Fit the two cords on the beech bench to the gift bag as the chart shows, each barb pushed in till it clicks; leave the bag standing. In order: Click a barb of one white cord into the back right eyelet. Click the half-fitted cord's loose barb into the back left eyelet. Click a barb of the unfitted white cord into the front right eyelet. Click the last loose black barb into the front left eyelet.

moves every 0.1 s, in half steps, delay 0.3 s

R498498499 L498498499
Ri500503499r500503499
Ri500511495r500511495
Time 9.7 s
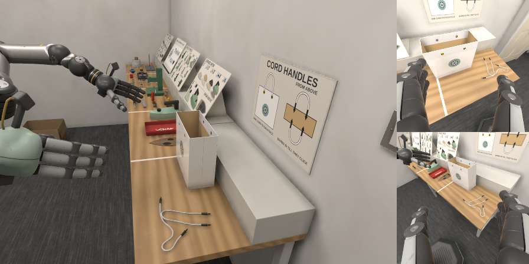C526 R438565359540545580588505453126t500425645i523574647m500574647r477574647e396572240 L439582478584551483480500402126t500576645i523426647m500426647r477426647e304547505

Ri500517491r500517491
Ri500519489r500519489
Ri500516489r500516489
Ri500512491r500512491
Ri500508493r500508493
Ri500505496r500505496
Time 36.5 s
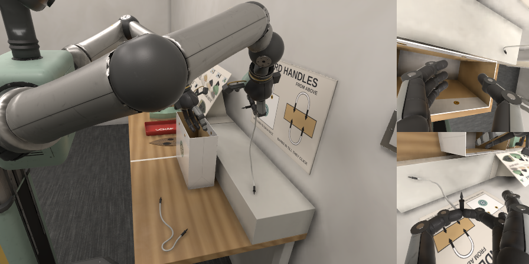C526 R544566431510579560473444578000t500490629i523578645m500506631r477577645e483518331 L507604471545587480531464412056t500538645i523464647m500464647r477464647e425521540

R484548563506498506500 L500516500
R486550563506498505500
R486552563506498505500e519528540
R487554560506498505500
R488552556505498503500t500510493m500484489
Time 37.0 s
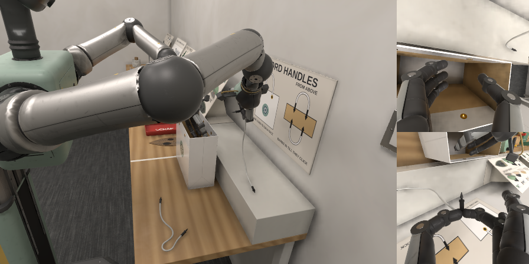C526 R539579450502576565475437574000t500490629i523578645m500506631r477577645e490528342 L508611472546587483526468409056t500538645i523464647m500464647r477464647e429523538

R487554552505500503500t500509494m500485490
R488552543
R486554538
R485552534502498499500
R485552532
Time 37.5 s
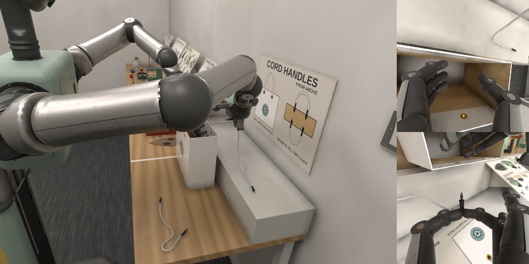C526 R537592464499573568476434571000t500490629i523578645m500506631r477577645e493534350 L508611472546587483526468409056t500538645i523464647m500464647r477464647e429523538

R486548529
R489540524
R486530521
R486518515
R489510505
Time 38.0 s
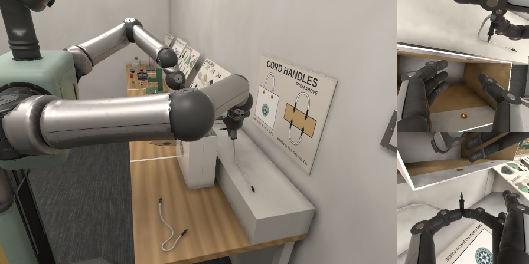C526 R533606473498573568476433570000t500490629i523578645m500506631r477577645e495543357 L508611472546587483526468409056t500538645i523464647m500464647r477464647e429523538

hold
hold
hold
hold
hold
R492500500498494507500 L503498497496492499500
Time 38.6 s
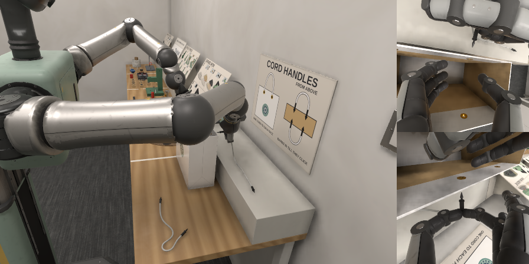C526 R531610476499573569476433570000t500490629i523578645m500506631r477577645e496546359 L508611472546587483526468409056t500538645i523464647m500464647r477464647e429523538

R486502502496488514500 L510496497491482499500
R483504505496484516500 L511496496490478501500
R482504503496486514500 L511496496490478501500
R483502499497492509500 L513496496489478499500
R482500497499496502500 L511496496491482499500
R481500493e500496494 L505496496494488500500
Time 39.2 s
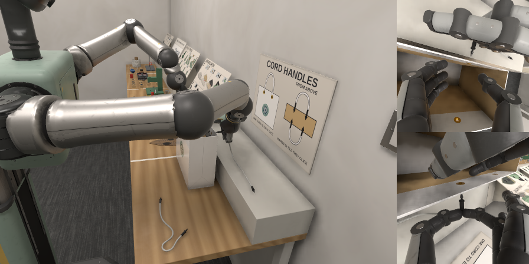C526 R529611477486574566476433570000t500490629i523578645m500506631r477577645e496546364 L510610471548586483538463415056t500538645i523464647m500464647r477464647e430524538

R481498493
R482498495 L502498499
R484498495 L504498501
R488498495
R489500497t500510493m500483488
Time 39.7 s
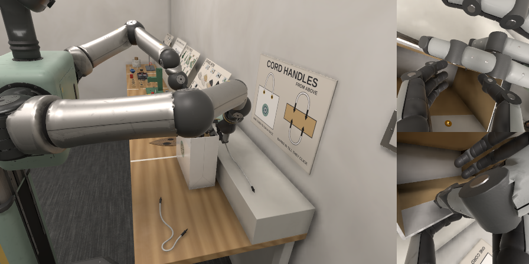C526 R524612476482574565475433570000t500490629i523578645m500506631r477577645e496545364 L513610471550585484547458422056t500538645i523464647m500464647r477464647e431525537

Rt500508495i500502499m500487491r500503499 Lt500501500
Rt500507496i500506497m500488493r500506497
Rt500508495i500508496m500487492r500508496
Ri500508496m500487491r500508496 Li500501500
Rt500507496i500506496m500489493r500506496
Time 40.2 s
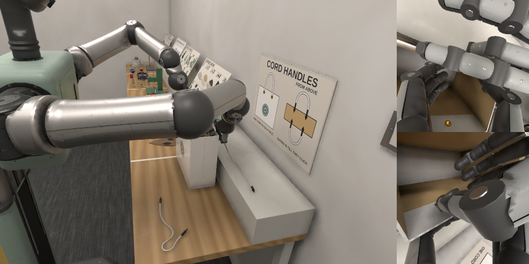C526 R524612476483574565475433570000t500490629i523579645m500506631r477579645e496545363 L513610471550585484547458422055t500537645i523464646m500464647r477464647e431525537

Rt500504498i500506496m500493496r500506496
Ri500506496r500506496
Ri500506496r500506496
hold
Ri500504498r500503498 Lt500502500
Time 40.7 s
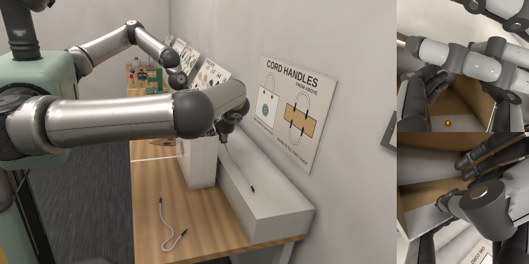C526 R524612476483574565475433570000t500490630i523589639m500507632r477589639e496545363 L513610471550585484547458422056t500537645i523464646m500464647r477464647e431525537

hold
hold
R487500498i500502498r500501499 L507498502
L509498503i500501501
R482500497 L511498503
